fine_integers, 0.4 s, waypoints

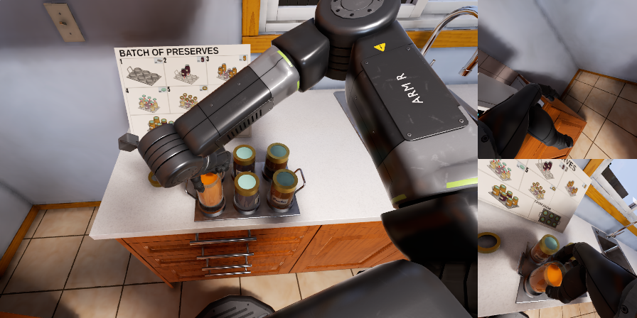R 383 -61 131, 0 0 -100, 76 -64 0, 49, tips 15 14 125, 24 77 125, 6 78 125, -10 42 56, -22 42 51. L 410 450 172, 0 0 -100, -67 -74 0, 86, tips 15 4 124, 24 -97 125, 7 -98 125, -10 -40 66, -22 -39 60. Base. Head -20 50. Camera 65 -24 566, 61 -22 -76, -34 -94 0
38294,-6059,13124,-28450,-13231,-29,4874,1482,1392,12460,2390,7722,12536,647,7810,12532,-987,4219,5611,-2206,4198,5091,40990,45006,17176,29251,-11332,-19,8636,1492,382,12413,2375,-9711,12547,682,-9796,12532,-970,-4005,6620,-2164,-3896,5971,0,0,0,-3507,8683

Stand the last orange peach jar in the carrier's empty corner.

37892,-5964,11518,-28484,-13179,-10,3373,1771,4931,11548,2203,5840,12131,600,5894,11934,-996,4235,5602,-2172,4201,5079,40988,45008,17175,29265,-11337,-14,8684,1506,470,12418,2372,-9676,12585,680,-9878,12542,-972,-4004,6630,-2147,-3898,5979,5,6,1,-3504,8683
